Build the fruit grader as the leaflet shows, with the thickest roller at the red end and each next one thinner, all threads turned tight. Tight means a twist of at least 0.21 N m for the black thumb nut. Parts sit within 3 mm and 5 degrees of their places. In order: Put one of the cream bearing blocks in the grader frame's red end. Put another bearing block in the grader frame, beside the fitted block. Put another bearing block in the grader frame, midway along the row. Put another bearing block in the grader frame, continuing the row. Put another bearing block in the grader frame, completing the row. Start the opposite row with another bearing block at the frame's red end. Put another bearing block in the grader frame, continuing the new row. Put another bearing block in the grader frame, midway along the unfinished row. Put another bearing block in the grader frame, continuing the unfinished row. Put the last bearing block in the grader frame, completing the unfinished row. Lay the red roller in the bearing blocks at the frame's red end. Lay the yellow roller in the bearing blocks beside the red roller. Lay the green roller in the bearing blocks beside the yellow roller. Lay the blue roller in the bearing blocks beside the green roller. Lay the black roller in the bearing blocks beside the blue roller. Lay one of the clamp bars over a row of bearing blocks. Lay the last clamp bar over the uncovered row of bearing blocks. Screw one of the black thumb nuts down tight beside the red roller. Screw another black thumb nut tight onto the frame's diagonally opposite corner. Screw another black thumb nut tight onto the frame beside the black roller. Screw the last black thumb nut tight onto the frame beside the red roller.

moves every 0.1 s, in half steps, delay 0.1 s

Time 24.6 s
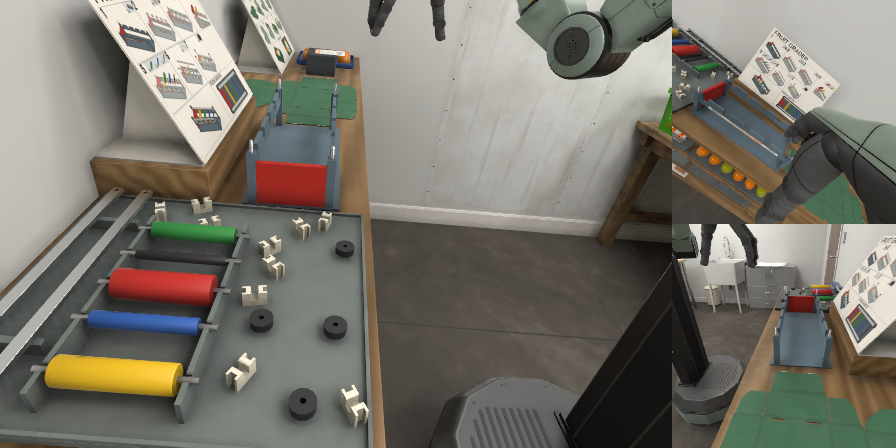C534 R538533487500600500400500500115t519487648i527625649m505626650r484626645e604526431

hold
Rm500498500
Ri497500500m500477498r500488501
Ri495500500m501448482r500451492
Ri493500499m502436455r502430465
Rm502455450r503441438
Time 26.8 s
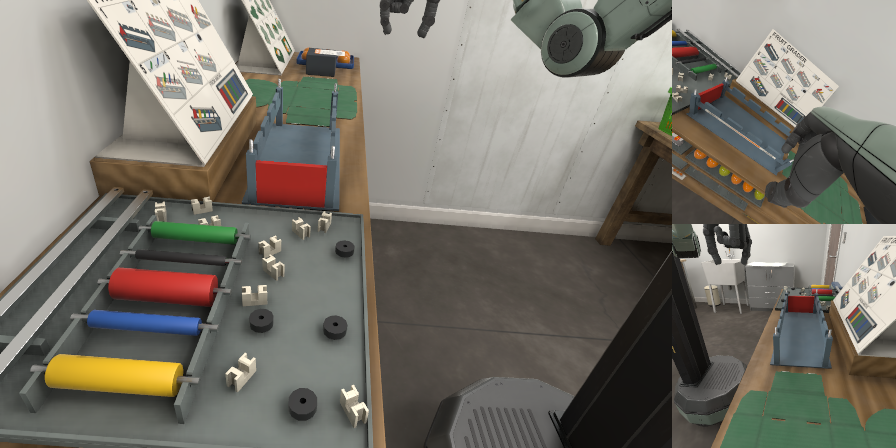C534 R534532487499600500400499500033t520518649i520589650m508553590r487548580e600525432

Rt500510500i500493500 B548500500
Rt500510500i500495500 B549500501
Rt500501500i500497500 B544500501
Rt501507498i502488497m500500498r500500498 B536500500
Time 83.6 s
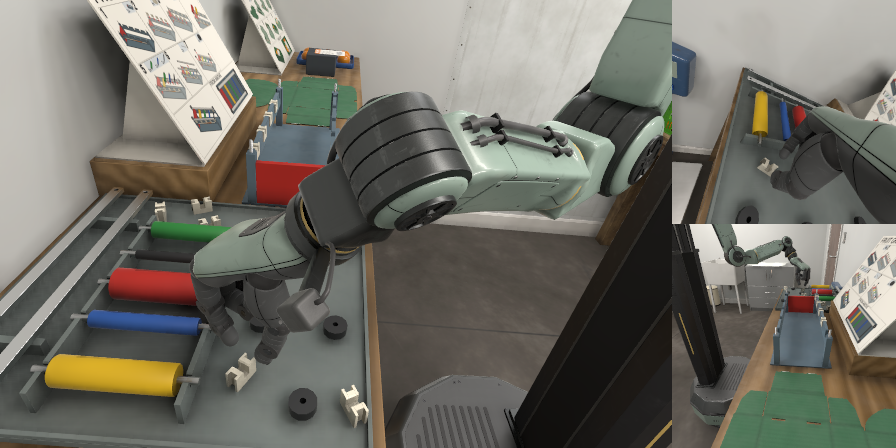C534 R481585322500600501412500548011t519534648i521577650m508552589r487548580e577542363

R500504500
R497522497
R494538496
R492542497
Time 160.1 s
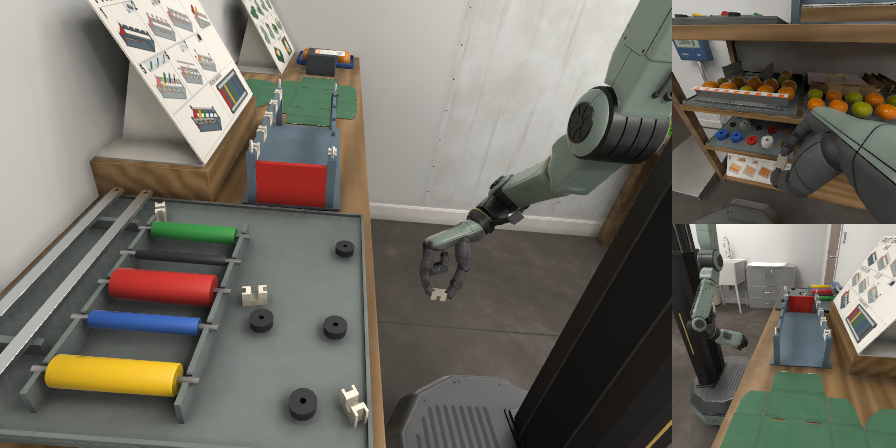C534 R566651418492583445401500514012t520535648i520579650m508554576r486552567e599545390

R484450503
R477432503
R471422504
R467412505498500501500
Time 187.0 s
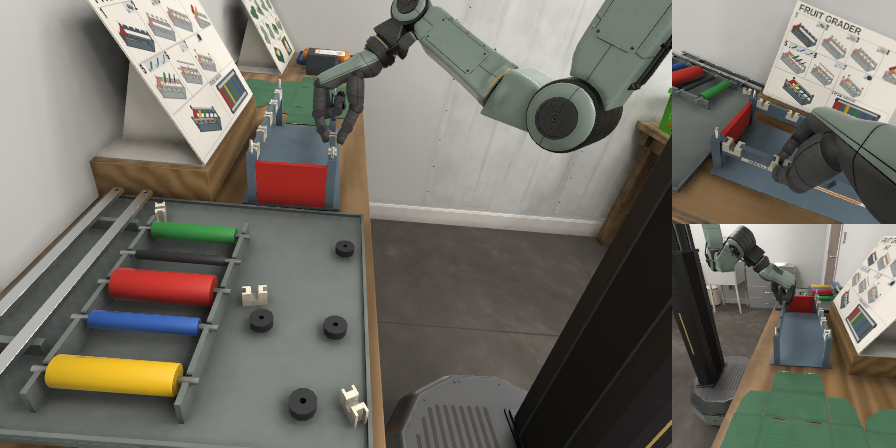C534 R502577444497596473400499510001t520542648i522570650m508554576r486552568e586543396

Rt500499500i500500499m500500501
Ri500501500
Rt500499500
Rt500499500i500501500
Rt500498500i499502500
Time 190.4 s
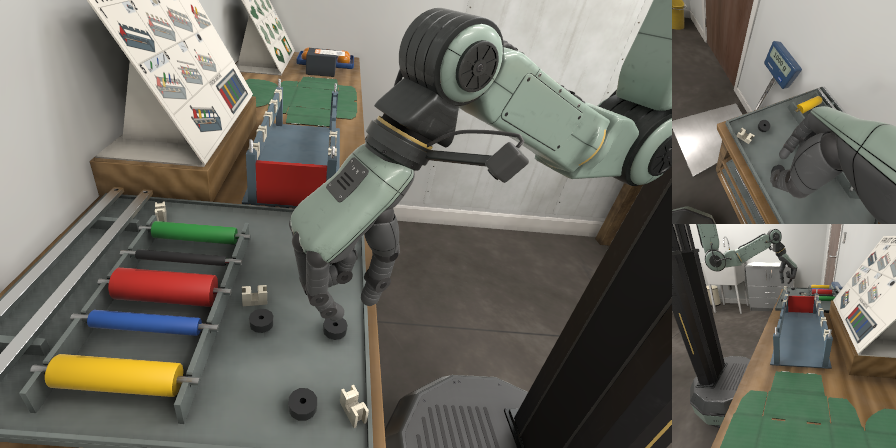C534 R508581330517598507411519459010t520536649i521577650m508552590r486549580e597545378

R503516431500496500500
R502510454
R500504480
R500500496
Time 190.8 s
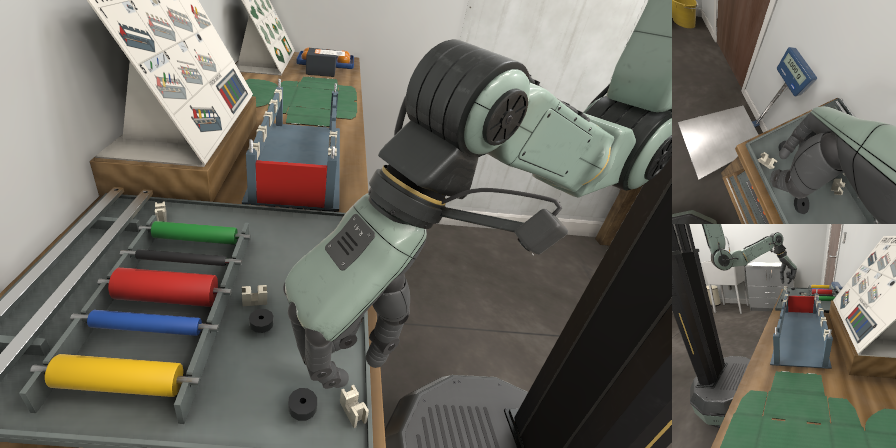C534 R509584315518598510412520457010t520536649i521577650m508552590r486549580e591545374

hold
hold
R499520498
R499540494
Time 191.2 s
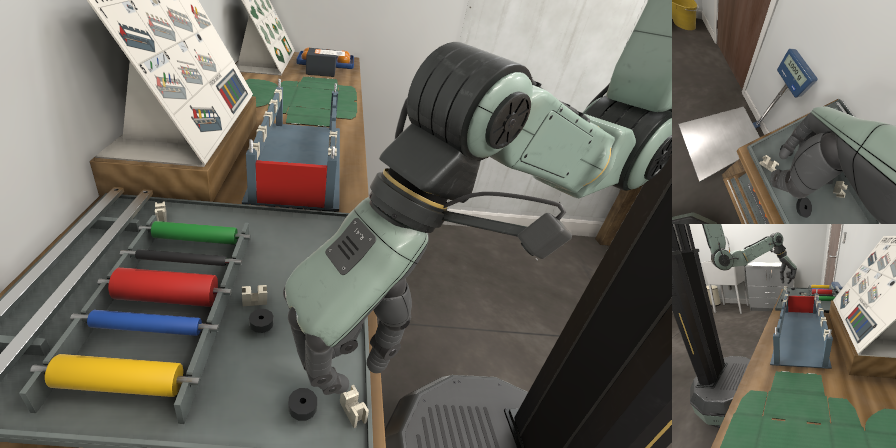C534 R509584314518598509412520456010t520536649i521577650m508552590r486549580e591545374

R500544491
R500538491
R500522496
hold
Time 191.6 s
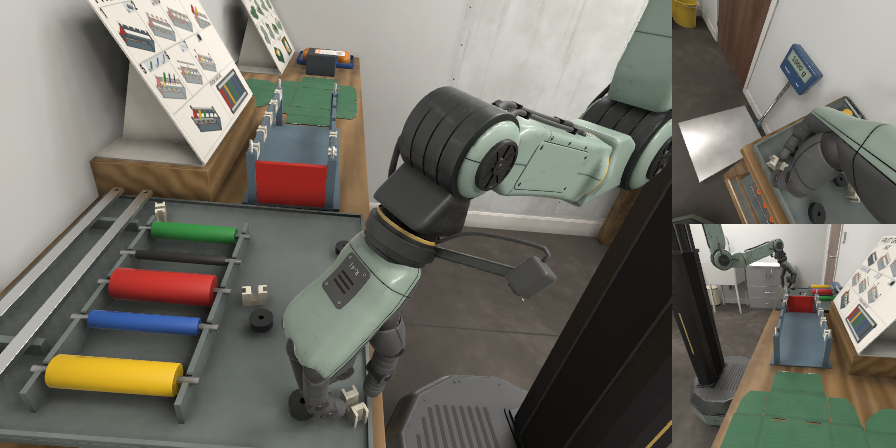C534 R509593313518598509412520456010t520536649i521577650m508552590r486549580e592545374

hold
R503500501495500509500
R505502502493500514500
R505502502494500511500
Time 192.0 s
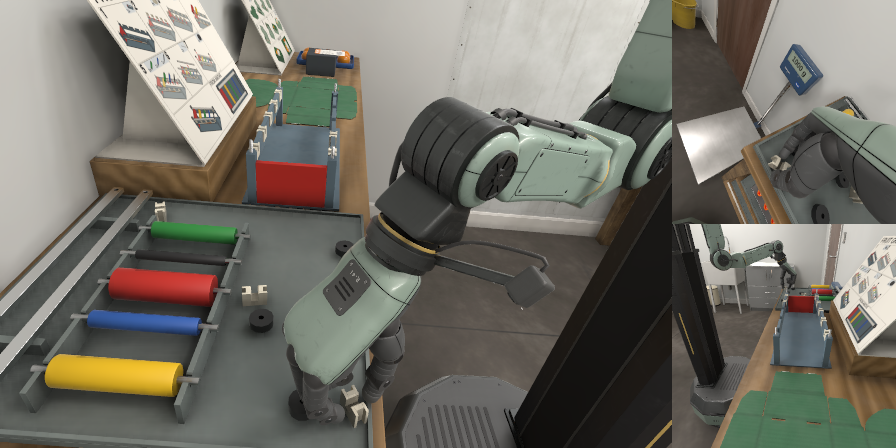C534 R509594312516598508412517456010t520536649i521577650m508552590r486549580e594545375

hold
hold
hold
hold
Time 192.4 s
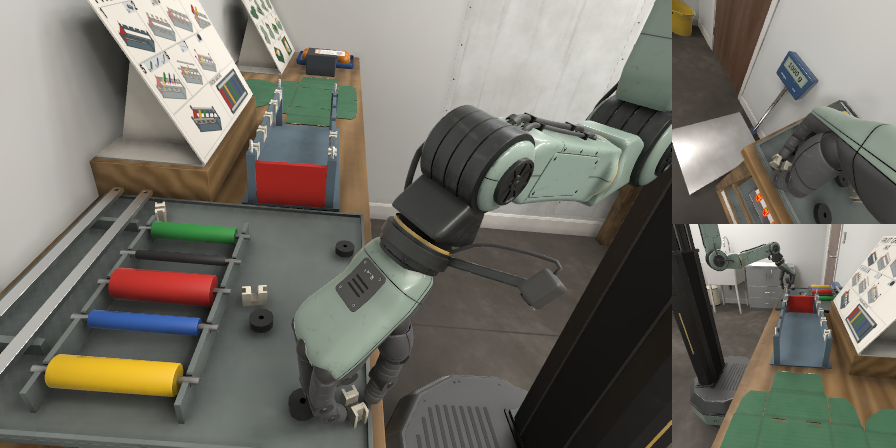C534 R510594313511599505411512456010t520536649i521577650m508552590r486549580e597545378

Rt500501500
Rt500505500i500497500
hold
Rt500504500i500497500
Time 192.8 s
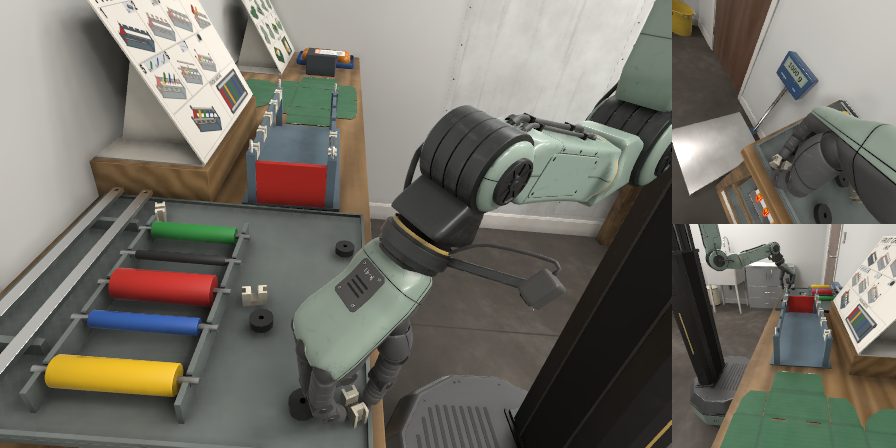C534 R510594313511599505411512456008t520537649i521577650m508552590r486549580e597545378

Rt500504500i501496500
Rt500504500
Rt500505500i500496500
Rt500501500i499500500
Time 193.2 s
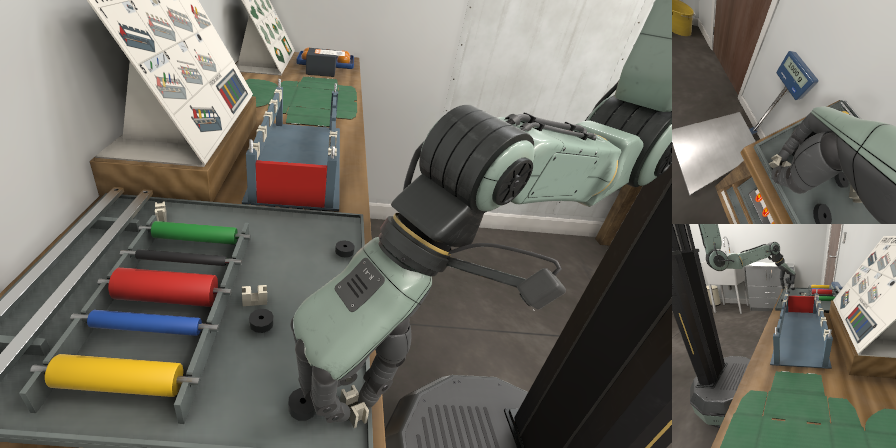C534 R509594313511599505411512456002t520541649i522573650m508552590r486549580e597545378

Rt500505498i500495498m500500499r500500499
Rt501510496i502491497m500499496r500500496
R500498500t501513495i502488496
R501480502t501512496m500500496r500500496
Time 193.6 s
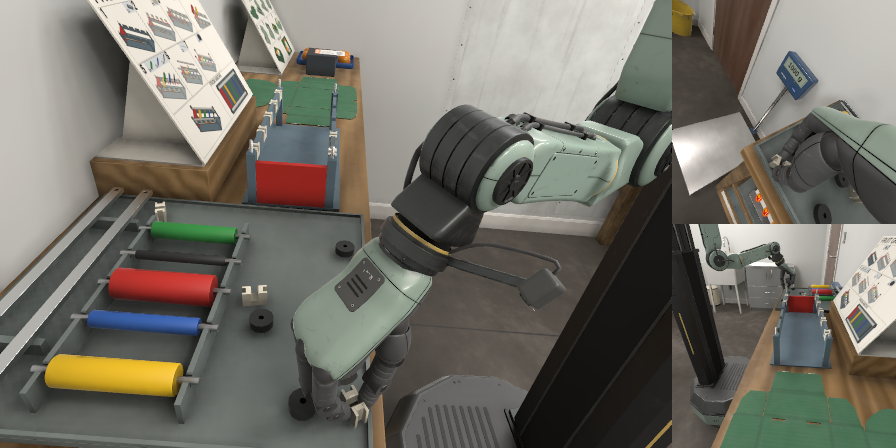C534 R509594312511599505411512456000t520543648i521571650m508552588r486549578e597545378

R499458507t500508498i501490497m500500496r500500497
R498442531500504500500t501504499i501494498m500500496r500500497
R498436560501506502500t501503500i501495499m500500496r500501497
R496446591501508502500t501505498i501494498m500500496r500501497
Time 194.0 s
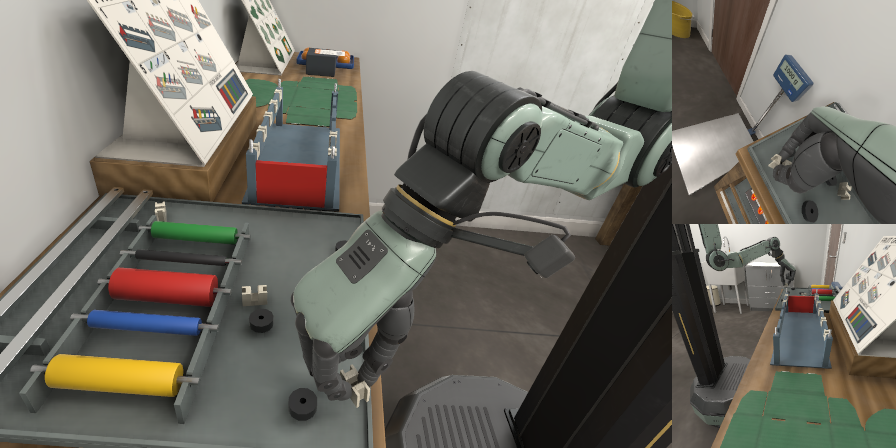C534 R509586315510599505410511457000t519544648i521571650m508552583r486549574e597545378

R495462613501508502500t501507498i501493498m500500496r500501497
R494472622501510502500t501509497i501491497r500501497
R494476622501512502500t501510497i501490497m500501498r500501497
R494478616503512501500t502511497i502489497m500501498r500501498
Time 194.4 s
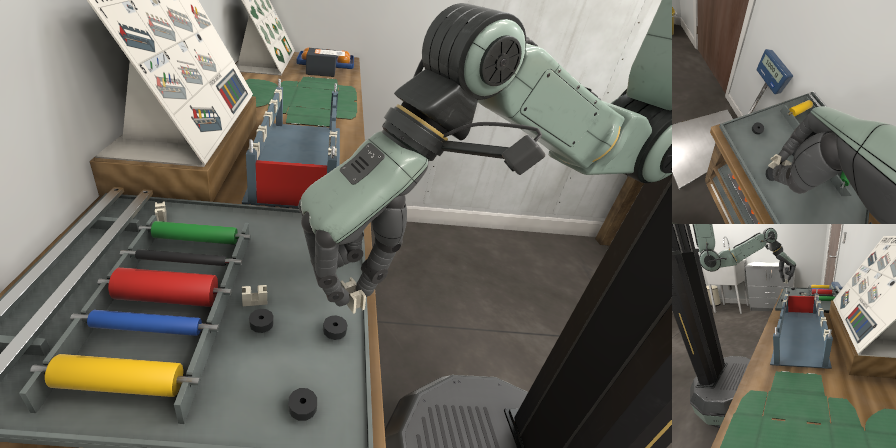C534 R508576339509600503408509463000t519543648i521571650m508552578r486550570e605545382

R494480612503512501500m500501498
R495480609501512502500m500501499
R495480609501514502500
R496478611503514503500
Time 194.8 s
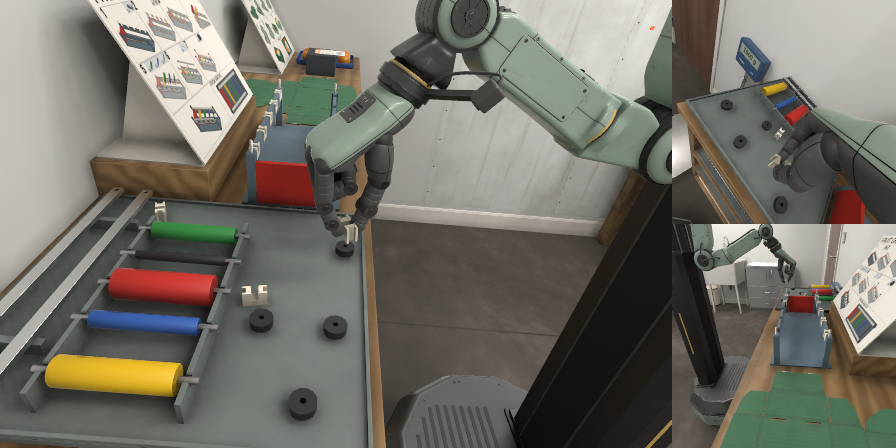C534 R507572363507600502405507471000t520544648i522571650m508553576r486551568e610545380

R496480611503514503500
R494478612501514502500
R494478612501514502500
R493478614503514503500
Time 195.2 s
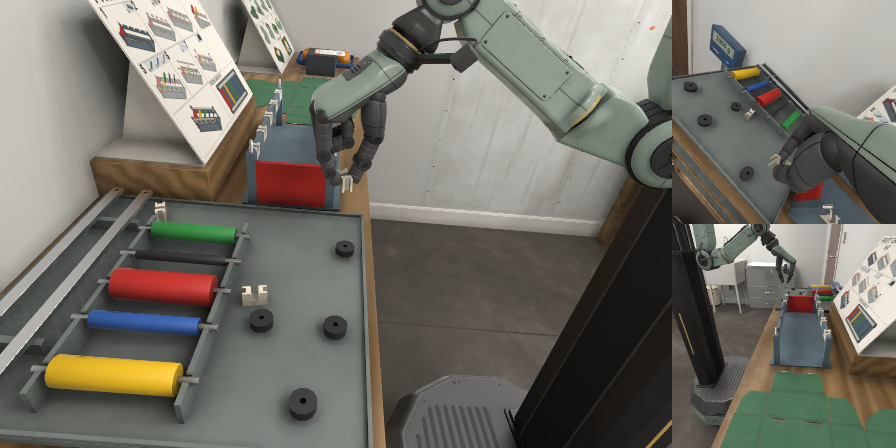C534 R506567388505600500402505481000t520544648i522571650m508554576r486551568e607545377

R493478619503514501500
R493476625501514502500
R492476628501514502500
R492476628503514501500
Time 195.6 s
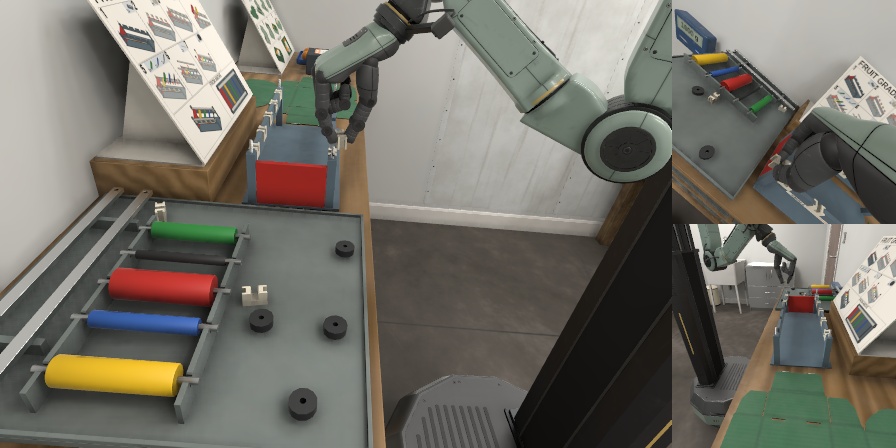C534 R505562414503600500400503492000t520544648i522571650m508554576r486551568e596545381

R494474627503514501500
R495474629502514504500
R494482627502512504500
R494492622503510501500
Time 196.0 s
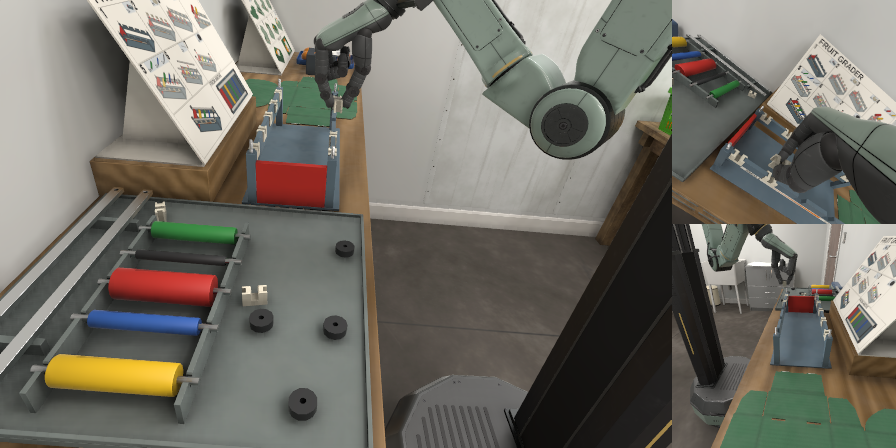C534 R503556442501600499400501502000t520544648i522571650m508554576r486551568e585543394

R495520600
R496554565503504501500
R498566531
R501558508
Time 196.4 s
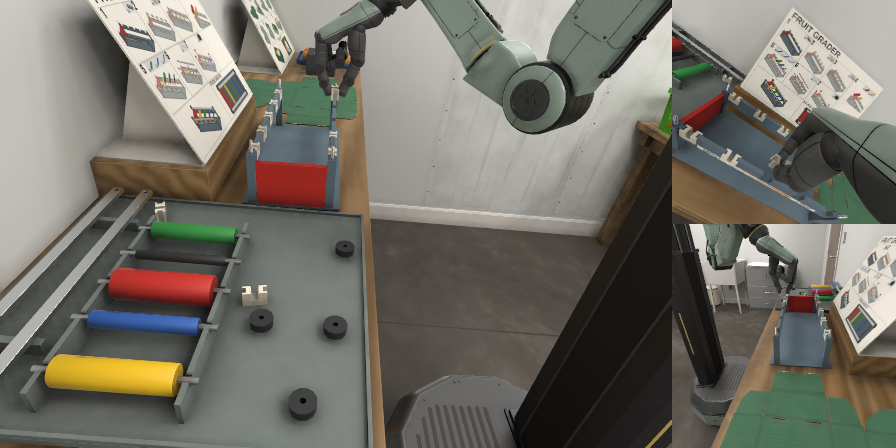C534 R502561463500600499400500507000t520544648i522571650m508554576r486551568e580540404

R502536499
R499514498t502508498i501490497
Rt502507498i501491497
Rt501503499i500495498
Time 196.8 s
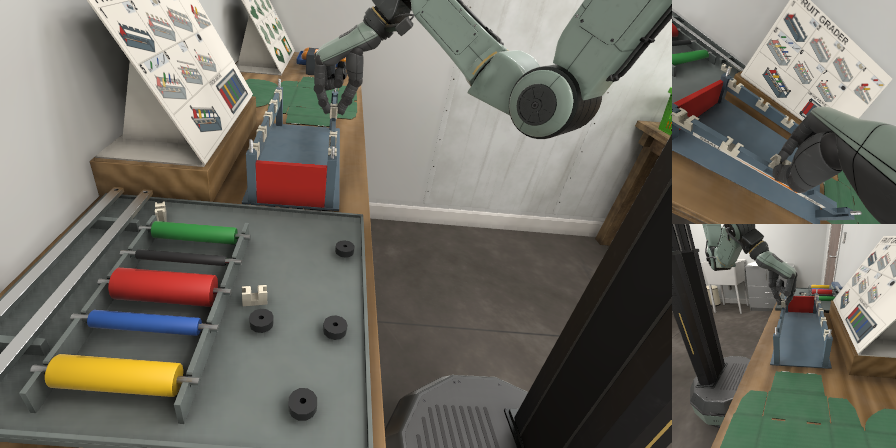C534 R502569464500600500400500507000t520544648i522571650m508554576r486551568e582541403

Ri500496498m500500501r500500501
R500502500497502499500
R501504502494502496500m500500502r500500502
R502506504494502496500
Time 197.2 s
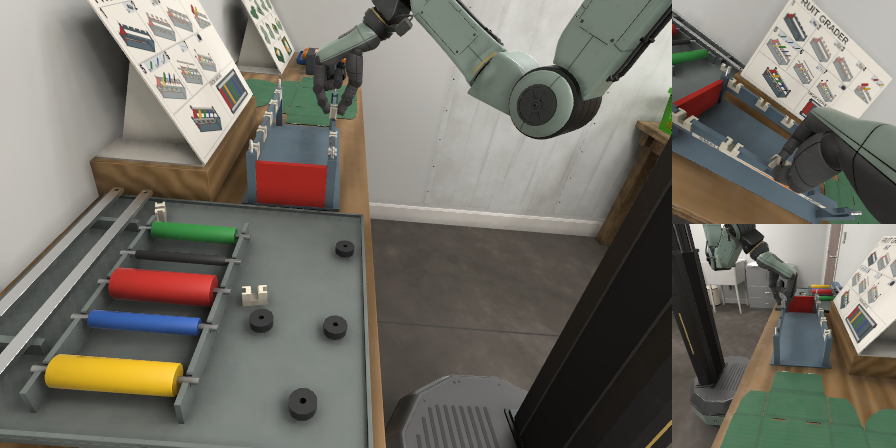C534 R502569464500600500400500508001t520543648i521571649m508554577r486551568e581541403

R499508503
R500510500
R502510499
R502512499t501505499i501494499
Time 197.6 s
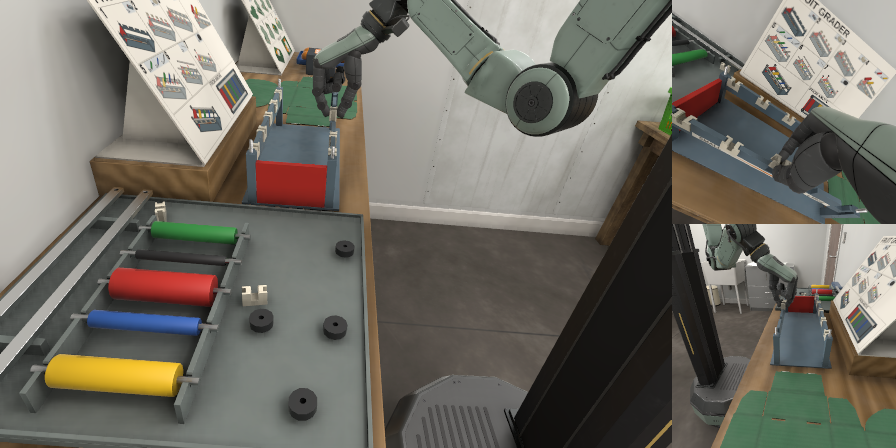C534 R502571465502600497400502509000t520543648i521571649m508554578r486551570e581541404

R500514500t501506498i501493498m500500499r500500499
R498512501
R500510500m500500498r500500498
R500510500t501508498
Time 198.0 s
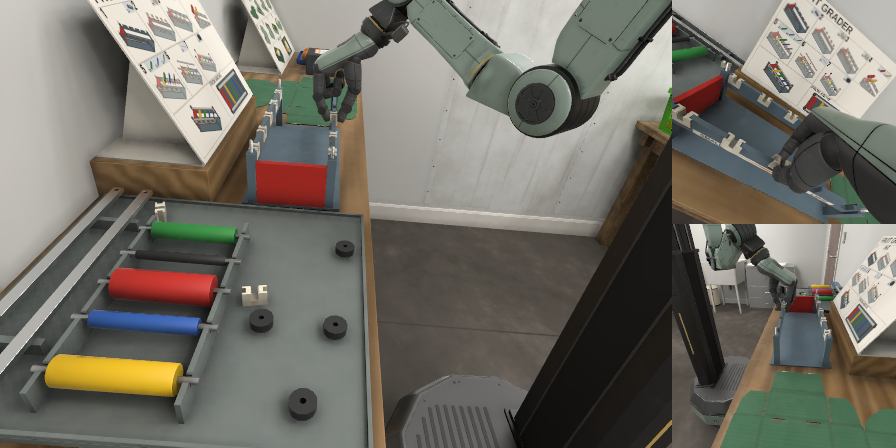C534 R502573465502600497400502509000t520543648i522570649m508554577r486551569e581541403

R500512500
R500512500i501494498
R500510500i501493498
R500506500t501509498
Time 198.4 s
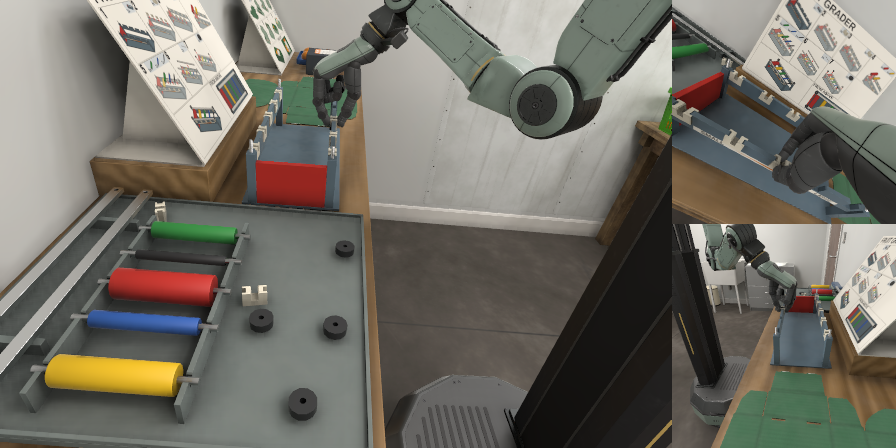C534 R503576465502600497400502509000t520543648i522570649m508554576r486551568e582541402

hold
Rt501511497i501491497
Rt502512496i502490497
R500500500
hold
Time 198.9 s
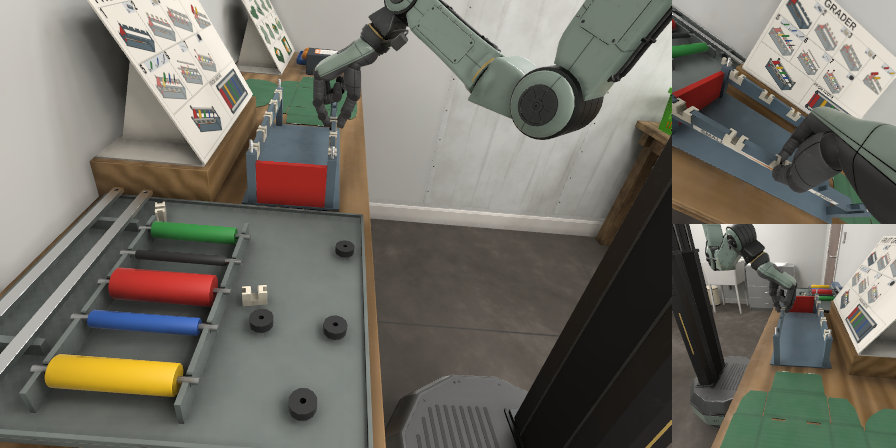C534 R503576465502600497400502509000t520543648i522570649m508554576r486551568e582541402

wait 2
Rt501510497
Rt500505499i500495499
Rt500499500i500500499
Ri500501500
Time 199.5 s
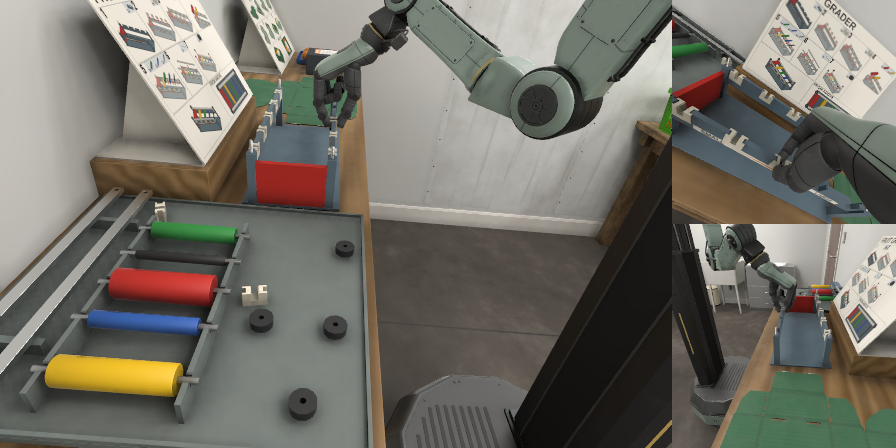C534 R503576465502600497400502509000t520543649i522570650m508554576r486551568e582541402

hold
Rt500499500i500501500
Ri500502500
Rt501496500i500504500
hold
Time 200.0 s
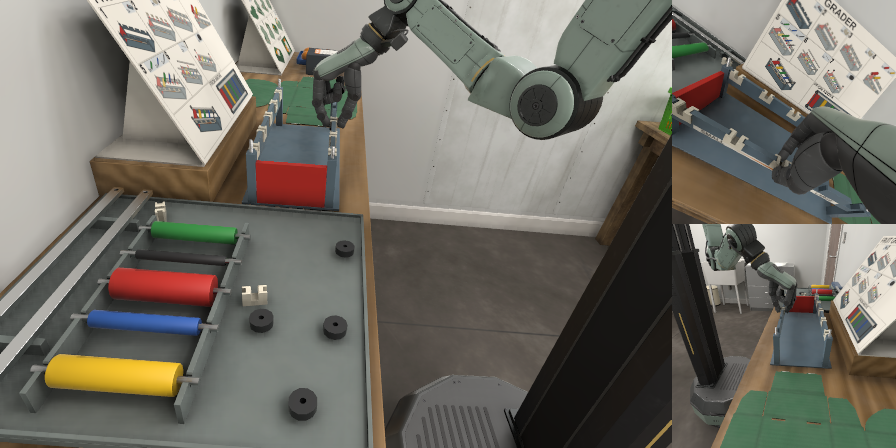C534 R503576465502600497400502509003t520541649i522572649m508554576r486551568e582541402

Rt500496500i499502500m500500502r500498505
Rt499497500i499501500m500500507r500499506
R500488500i499501500m499501508r500499506
R500470500i499501501m499499509r500499506
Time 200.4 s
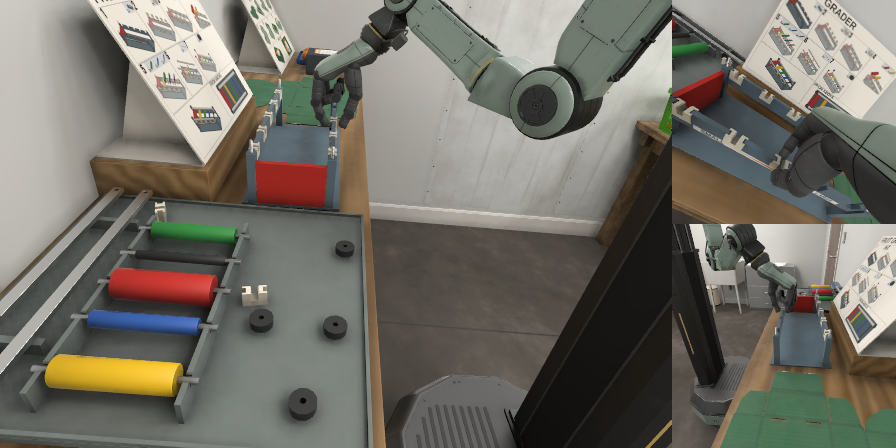C534 R503576465502600497400502509009t520536649i521576649m508554579r486550572e582541402

R496448486500492500500r500499506
R490430467498482501500m500499505r500499504
R484442437499472503500
R477478401499464503500r500500501
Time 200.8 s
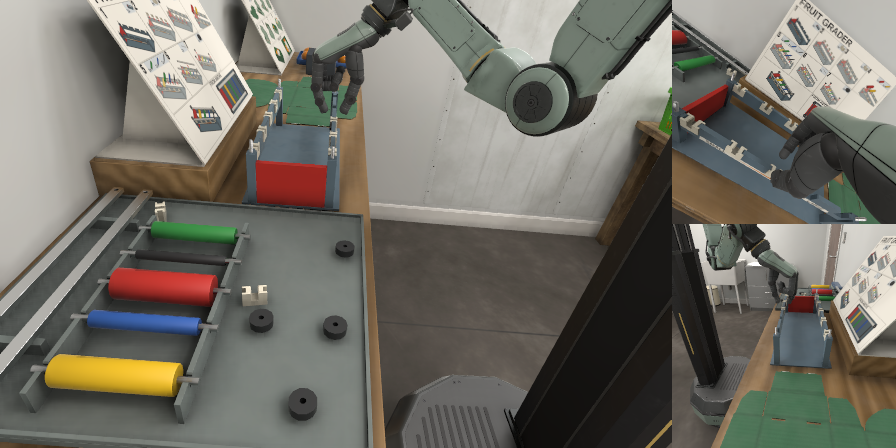C534 R502566461501600497400501502010t520535648i520577650m508552588r486549579e580540404

R474506380496456502500
R471518377497452503500
R471524377495448504500
R471524377495444504500
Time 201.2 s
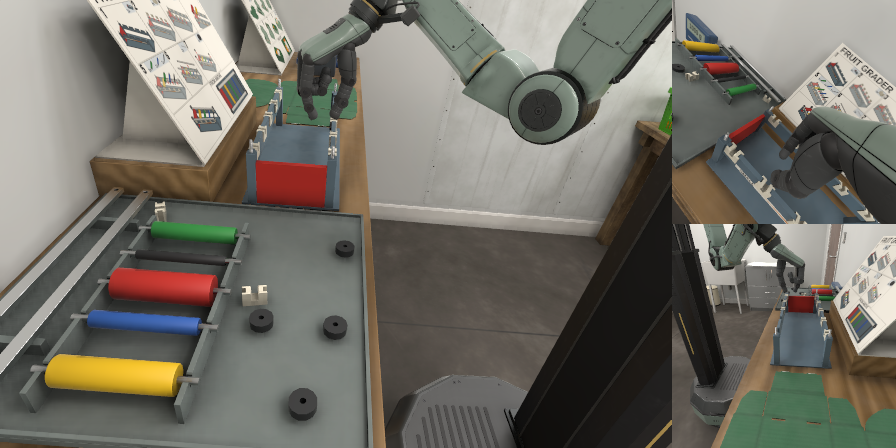C534 R496564437500600497404499471010t520535648i520577650m508553589r486549580e580542398

R473524377495442504500
R473526377495442504500
R471524377495442504500
R471524377495444504500
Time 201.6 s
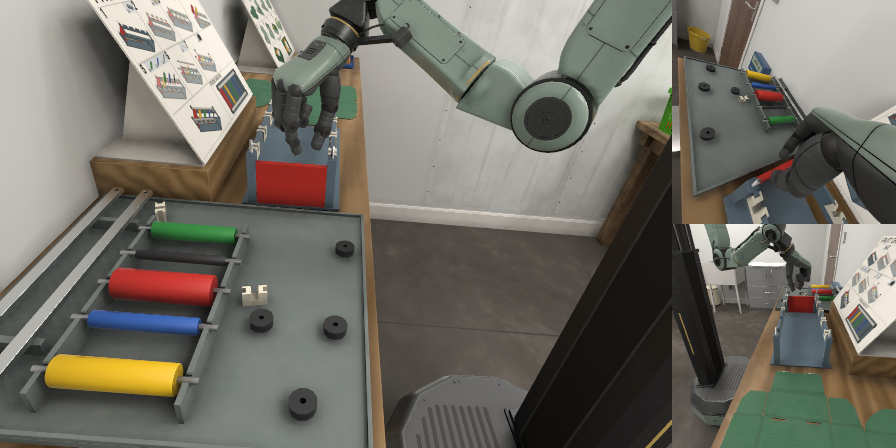C534 R490570410499600495425496434010t519535648i520577650m508553589r486549580e578542393

R471524377495444504500
R471524377495446504500
R474524379495452504500
R474524379495456504500
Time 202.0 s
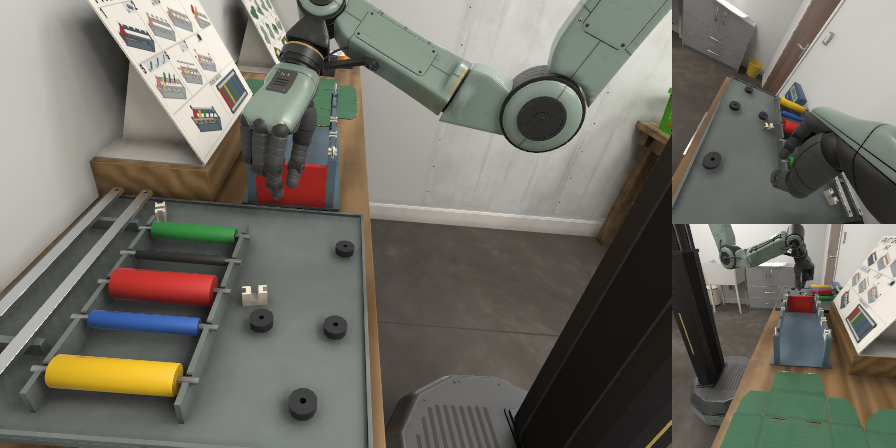C534 R483575384500600493459493409010t520535648i520577650m508553589r486549580e570540390

R474524385495462504500
R476522399495470504500
R483524425497482503500
R489530450499492503500
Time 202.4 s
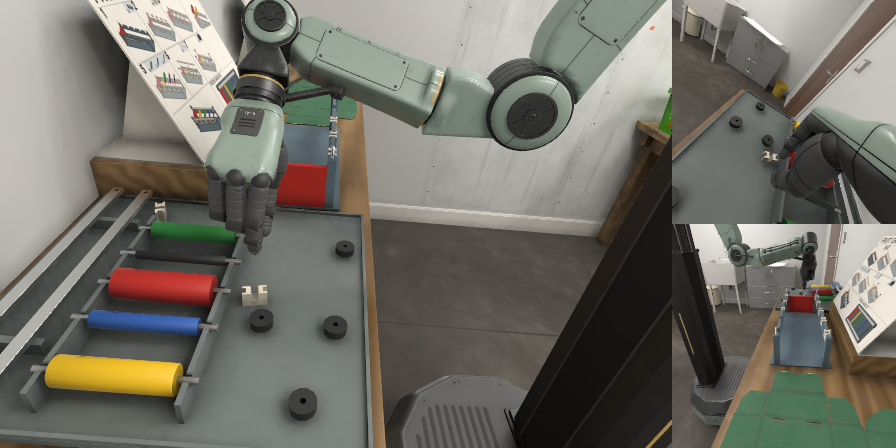C534 R478580359500600491488491401010t519535648i520577650m508553589r486549580e561538384

R493524473498496501500
R498510490
R499502498
hold
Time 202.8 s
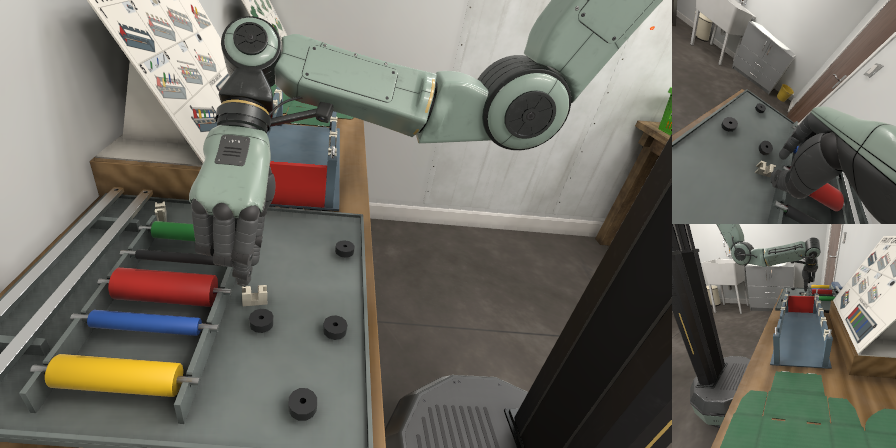C534 R476585352500600491492491401010t519535648i520577650m508553589r486549580e559537382

hold
R502512499
R506532498
R507542497
